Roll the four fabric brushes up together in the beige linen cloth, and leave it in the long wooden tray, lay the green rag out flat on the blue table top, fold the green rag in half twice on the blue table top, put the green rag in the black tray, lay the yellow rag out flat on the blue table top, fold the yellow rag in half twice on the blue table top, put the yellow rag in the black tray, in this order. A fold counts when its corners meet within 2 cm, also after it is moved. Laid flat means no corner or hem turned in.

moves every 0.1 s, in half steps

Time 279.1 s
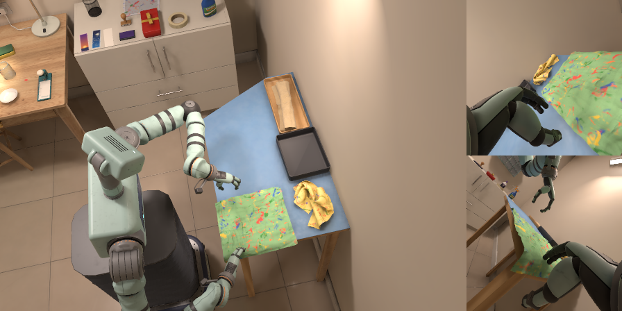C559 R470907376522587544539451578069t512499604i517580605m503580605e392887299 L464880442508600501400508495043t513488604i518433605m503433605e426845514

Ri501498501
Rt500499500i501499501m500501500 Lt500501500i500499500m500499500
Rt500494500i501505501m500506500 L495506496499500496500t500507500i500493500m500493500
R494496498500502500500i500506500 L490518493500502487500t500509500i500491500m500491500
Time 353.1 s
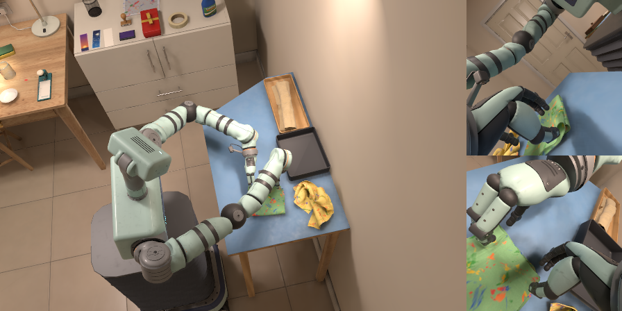C559 R512894452504589455493546589033t512517604i518562605m503563605e471841393 L486892451505589455490545589033t512483604i518438605m503438605e420861526

R494482506504500499500e498486508 L492486512504500499500
R492480504506500502500e502490501 L492484512506500500500
R494478500e504490495 L493482508508500502500
R496480499504500499500e507494492 L494482506508500502500
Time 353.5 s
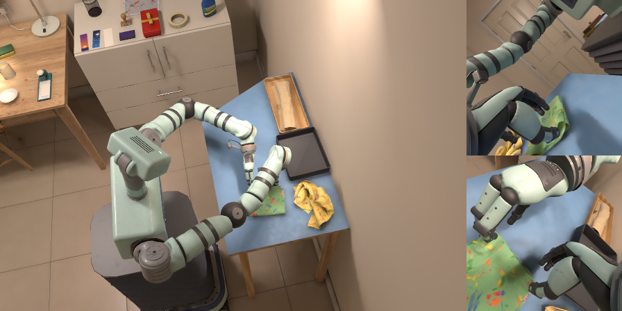C559 R512890454503590457493543590033t512517604i518562605m503563605e471839393 L485889454505591459489542590033t512484604i518438605m503438605e419857528

R497480497506500500500 L492482504506502500500
R495480496506500500500 L492480504504502499500
R495480496506500500500 L495478503504500501500
R495478496506500502500 L495478503506500502500
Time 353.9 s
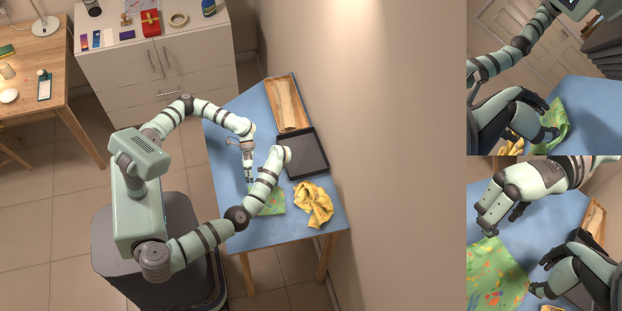C559 R512886454504592461493539592033t512517604i518562605m503563605e474839389 L484885456504592462490538592033t512484604i518438605m503438605e419854530

R495480496506500502500 L494480500
R497482495506500500500 L496480499504500499500
R497484495 L496482499
R497486497504500501500 L497486497502500501500
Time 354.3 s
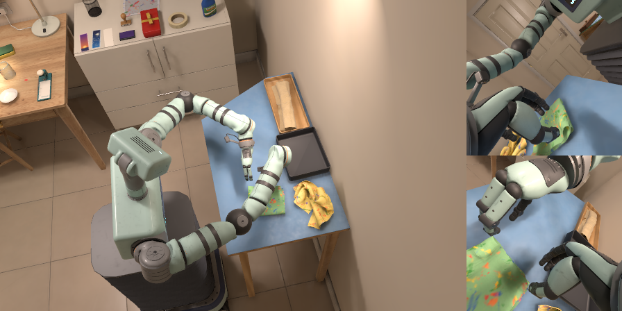C559 R511883454503594465492535593033t512517604i518562605m503563605e475839387 L483882456504594465490535593033t512484604i518438605m503438605e419850531

hold
hold
L498496499
hold
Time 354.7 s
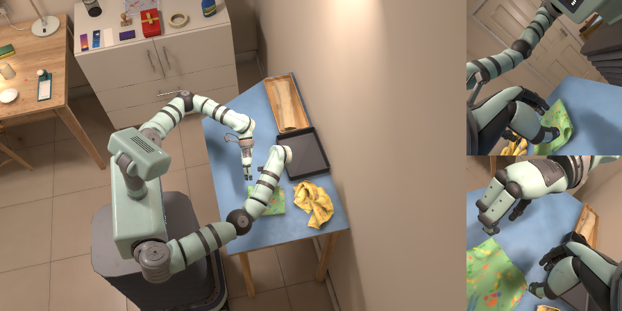C559 R511882455503594466492534594033t512517604i518562605m503563605e476839386 L483881456504594465490535593033t512484604i518438605m503438605e420850531

R498496493t500497500i500503500m500503500 Lt500503500i500498500m500498500
R498492479507500498500t500491500i500508500m500508500 Lt500508500i500492500m500492500
R500488460514498496500i500508500m500508500 Lt500512500i500488500m500488500
R503488444518496495500
